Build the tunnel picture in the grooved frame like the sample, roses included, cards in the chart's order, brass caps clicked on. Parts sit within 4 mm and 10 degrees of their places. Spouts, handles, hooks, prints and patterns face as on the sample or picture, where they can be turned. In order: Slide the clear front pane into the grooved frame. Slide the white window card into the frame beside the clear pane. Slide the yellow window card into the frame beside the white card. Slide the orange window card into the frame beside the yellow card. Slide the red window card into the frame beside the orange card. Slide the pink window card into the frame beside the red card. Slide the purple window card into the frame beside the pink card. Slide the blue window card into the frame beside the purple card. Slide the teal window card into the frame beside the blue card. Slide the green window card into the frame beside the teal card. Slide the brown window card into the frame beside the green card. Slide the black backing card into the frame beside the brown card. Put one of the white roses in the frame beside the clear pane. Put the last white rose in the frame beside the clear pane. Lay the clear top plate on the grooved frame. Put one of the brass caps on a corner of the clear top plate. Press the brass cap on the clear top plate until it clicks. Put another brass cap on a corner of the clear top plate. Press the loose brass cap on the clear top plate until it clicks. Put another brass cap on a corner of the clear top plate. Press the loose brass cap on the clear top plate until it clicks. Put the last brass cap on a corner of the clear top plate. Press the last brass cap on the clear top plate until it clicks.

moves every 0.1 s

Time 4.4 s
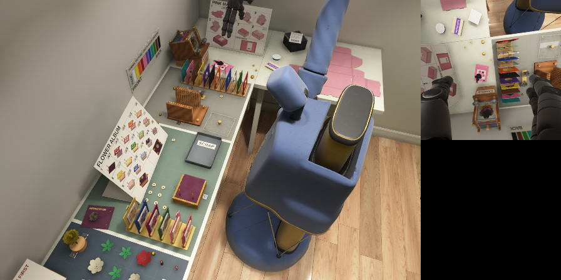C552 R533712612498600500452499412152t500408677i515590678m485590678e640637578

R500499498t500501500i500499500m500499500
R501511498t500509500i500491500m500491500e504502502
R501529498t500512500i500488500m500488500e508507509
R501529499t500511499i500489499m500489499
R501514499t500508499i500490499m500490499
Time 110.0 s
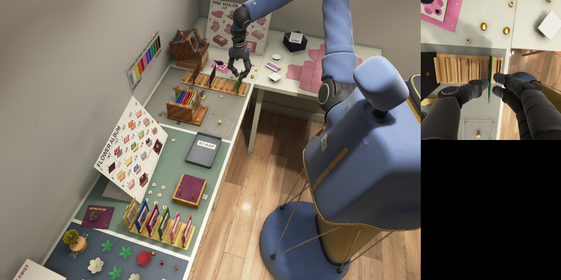C552 R542770583510599497595490470007t500484676i515514678m485514678e633636595

R501503499
R501500499
hold
Rt500504500i500496500m500496500
hold
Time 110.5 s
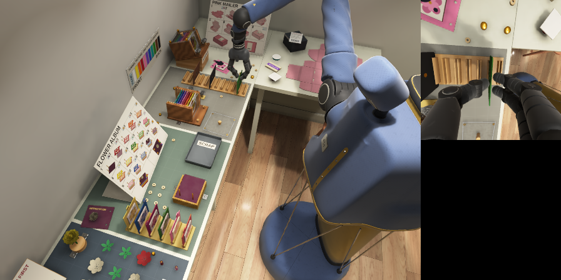C552 R542772583510599497595490470004t500486676i515513678m485513678e633636596

Rt500504500i500496500m500496500
Rt500504500i500495500m500495500
Rt500502499i500499499m500498499
Rt500508496i500494497m500494497
Rt500514493i500490495m500490495
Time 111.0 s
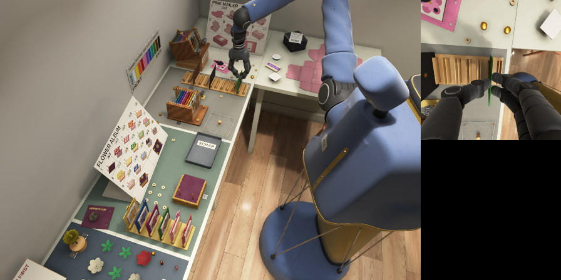C552 R542771583510599497595490470000t500489676i515510677m485510677e633636596

Rt500516492i500488495m500488495
hold
R501492498m500488495
R500480498
R498466494
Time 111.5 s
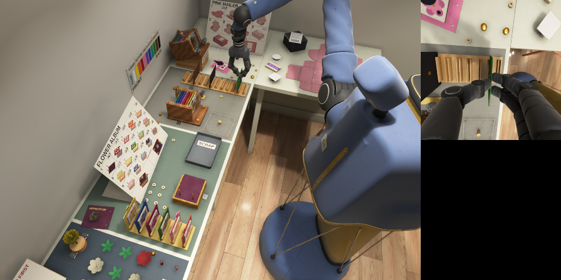C552 R542766582509600497595490469000t500490675i515509677m485509677e634635594

R496457486
R495452479499500501500
R493450476
R485454476499500501500e495480485
R471463477499500501500e480483487
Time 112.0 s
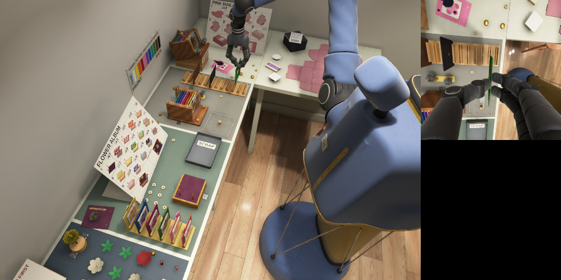C552 R536742571507600497595492470000t500490675i515509677m485509677e636623586

R458477480498500501500e465490491
R450491485498500501500
R446499488
R445500489499501502500
R446499489
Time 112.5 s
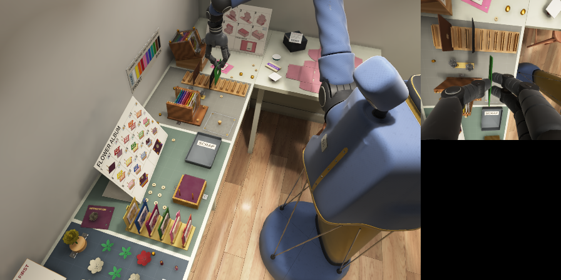C552 R508738564507600494595492469000t500490675i515509677m485509677e612618580

R446499489499500503500
R445500489499500503500
R445500490499500503500
R446500488e453512491
R447501484499500503500e454518495
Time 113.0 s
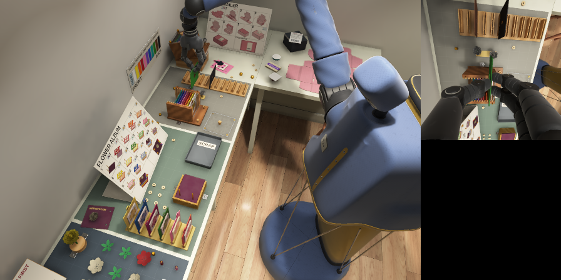C552 R479739557504600493595494470000t500490675i515509677m485509677e586619572

R451501479e457517493
R458501475e461520494
R467501472500501502500e467518494
R476502472
R485502477
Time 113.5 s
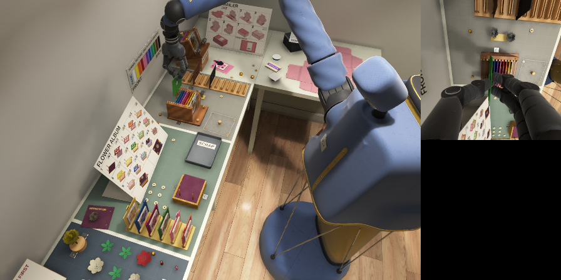C552 R459740544503600492595495469000t500490675i515509677m485509677e567626566

R493504484
R498504492
R500502496e496510507
Re497512510
hold
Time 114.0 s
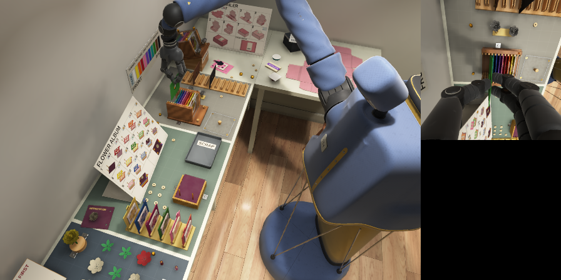C552 R458742541502600492595496469000t500490675i515509677m485509677e564628567

R501499499e496509505
hold
hold
hold
R502498499
R503500499
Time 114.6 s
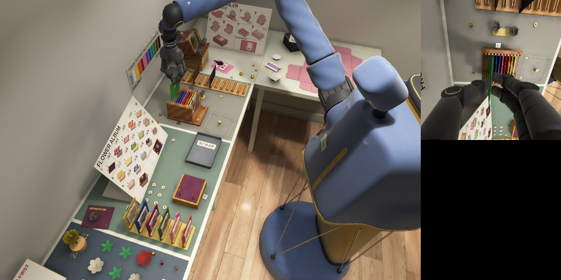C552 R458742541502600492595496469000t500490675i515509677m485509677e564630568

R503503499
R503504499500499500500
R502504499
R502503500
R502503501
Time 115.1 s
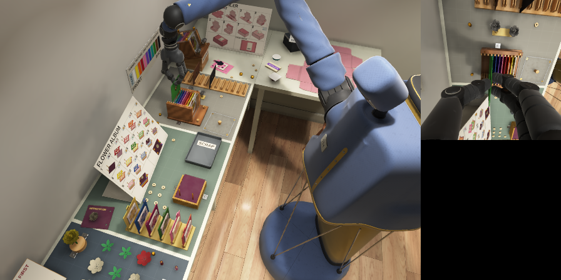C552 R459745541502600492595495470000t500490675i515509677m485509677e564631569

R502503501
R501503500501500500500
R501503499502500500500
hold
hold
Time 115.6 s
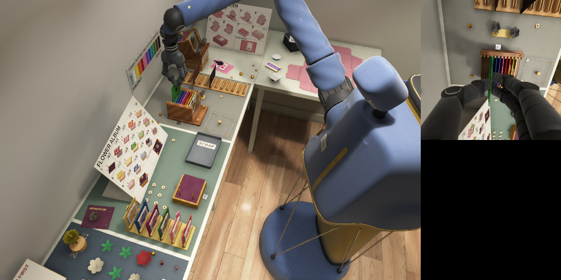C552 R459747542502600493595496470000t500490675i515509677m485509677e563631569

hold
R500506496503500499500
R499515493505500498500
R499529493505500499500
R500538496
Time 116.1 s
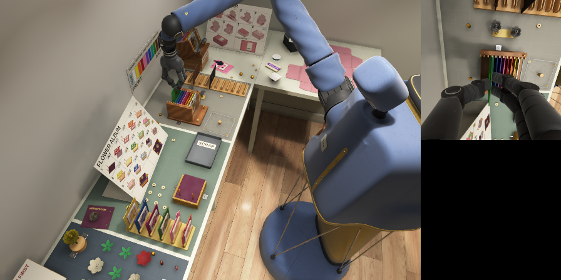C552 R458754540504600499595496469000t500490675i515509677m485509677e558632566

R502533499
R501521500500500500500
R501509499
R501502498
hold
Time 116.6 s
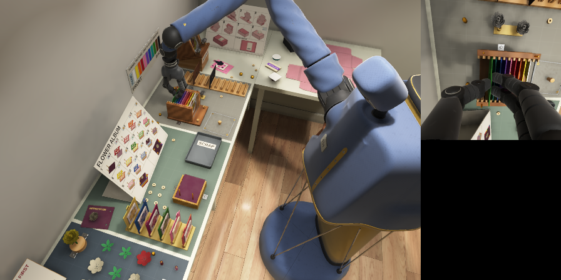C552 R458765540504600499595496469000t500490675i515509677m485509677e555637567

hold
R501499499
hold
Rt500511495i500491496m500491496
Rt500504499i500497499m500497499
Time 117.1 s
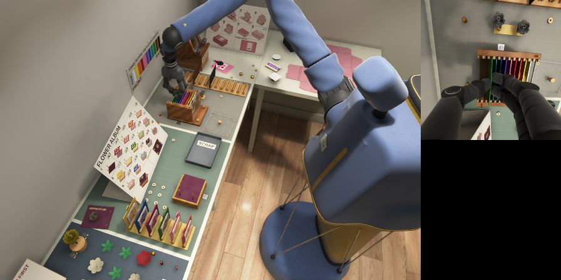C552 R458766540504600499595496469000t500490676i515509677m485509677e555637567

Rt500499500i500501500m500501500
Rt500498500i500502500m500502500
Rt500498500i500503500m500503500
hold
Ri500501500
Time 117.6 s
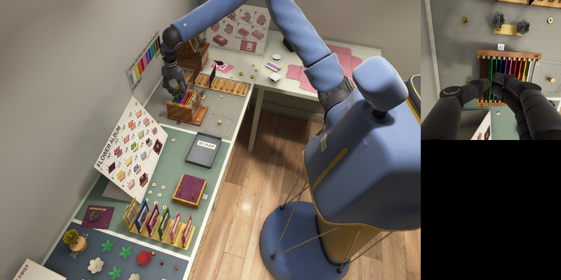C552 R458766540504600499595496469002t500487676i515513678m485512677e555637567

Rt500499499
R502496500
R503488504e504502504
R506481511t500499500i500501500m500501500
R512484526500500501500t500499501m500502500
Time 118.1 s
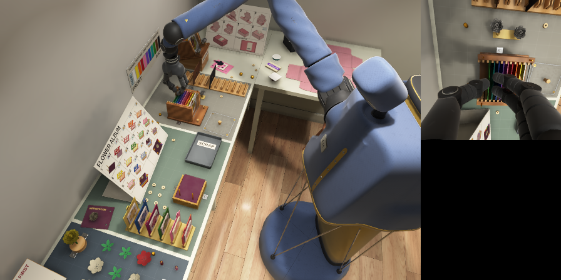C552 R460761544504600499595496470004t500486675i515513678m485513678e558636568

R516492540t500498501
R519498547i500501500
R520501548
R520501547501500501500
R520500547e522511522
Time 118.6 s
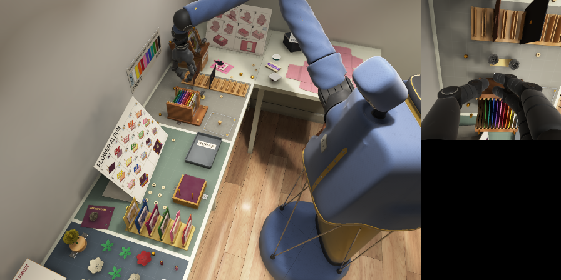C552 R470761569502600499595498469007t500484676i515514678m485514678e571638579

R520500547
R520501547
R519501546501500501500
R518501543
R516501537
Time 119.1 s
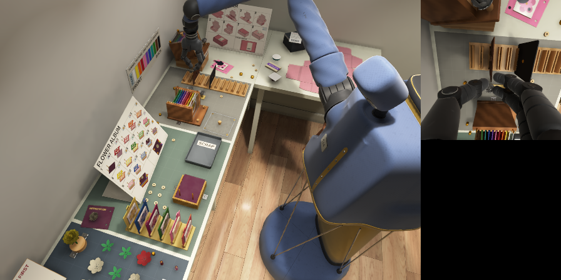C552 R479763594501600499595499470007t500484676i515514678m485514678e584642589

R513501530
R509502519
R505502510
R503501504
hold
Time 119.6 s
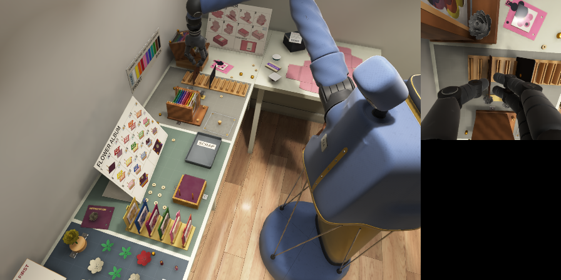C552 R483764602501600499595499469007t500484676i515514678m485514678e587644591

R501499499
hold
hold
hold
R501503498
R500509498500500501500
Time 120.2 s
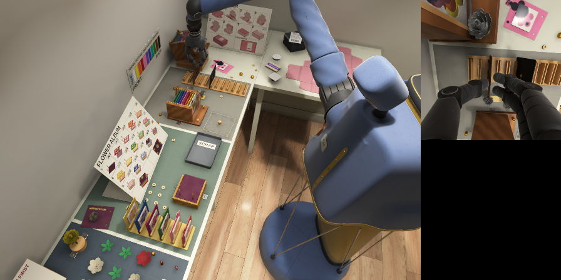C552 R482766602501600500595499469007t500484676i515514678m485514678e587644592

R500513498
R501512499
R501508499
R501503499
hold
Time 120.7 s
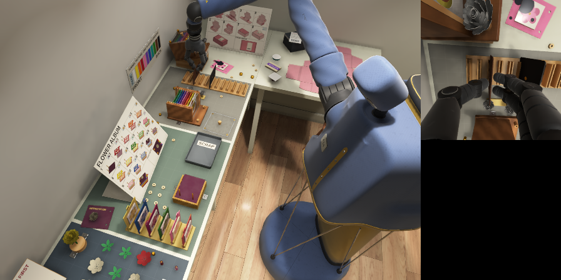C552 R482771602501600500595499469007t500484676i515514678m485514678e586647593

hold
Rt500504500i500496500m500496500
hold
R501499499t500504500
Rt500504500i500496500m500496500
Rt500499500i500501500m500496500
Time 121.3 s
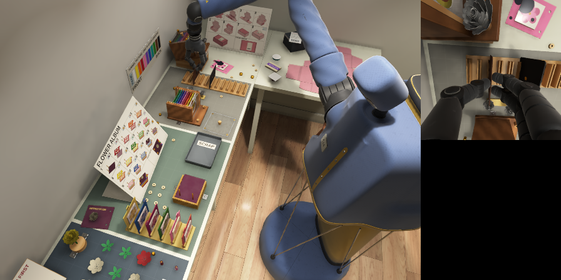C552 R482771602501600499595499469000t500488676i515511678m485511678e586648593

Rt500502499i500499499m500499499
Rt500509496i500494497m500495497
Rt500516493i500489496m500491496
Rt500516492i500488495m500489495
R502491498i500488495m500488495
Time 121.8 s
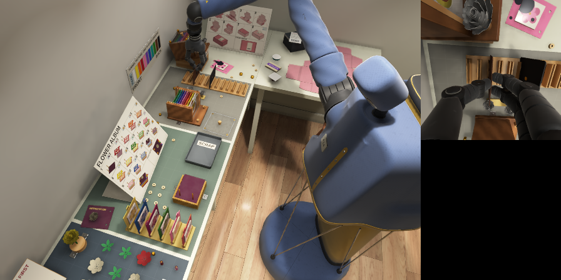C552 R482772602501600499595499469000t500491676i515510677m485510677e586648593

R502479498e501496498
R500465493t500514493e501490495
R497456486499500500500
R494451479
R493451475498500499500
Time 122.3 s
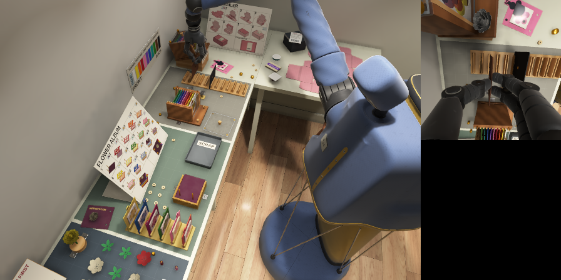C552 R481754597500600499595500469000t500491675i515510677m485510677e589640589

R488454469498500499500
R484464463498500499500
R480478456498500499500
R477491452497500500500
R475498450
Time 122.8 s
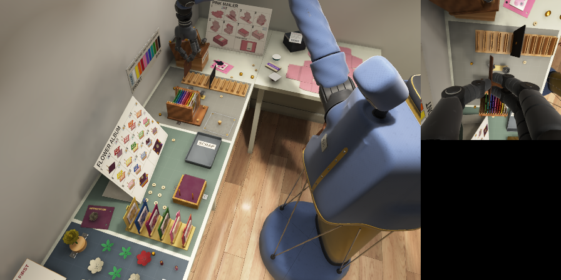C552 R471738576501600495595497470000t500491675i515510677m485510677e580630579

R476501449497500500500e471504486
R477501449e471505486
R479501451
R482501455
R487502462
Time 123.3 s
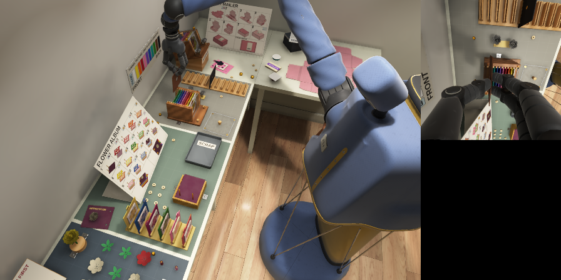C552 R459740550502600493595496470000t500491675i515510677m485510677e567629569

R492503472
R496504483
R498504491
hold
R501499499
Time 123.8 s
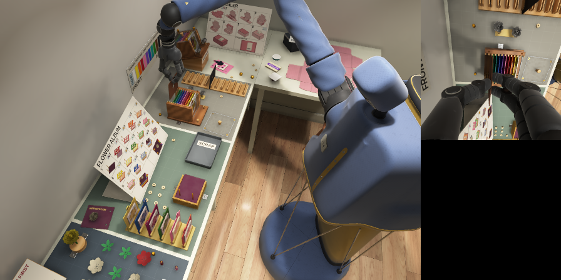C552 R456742542501600493595496470000t500491675i515510677m485510677e563630567

R501498499499500500500
hold
R501499499
hold
hold
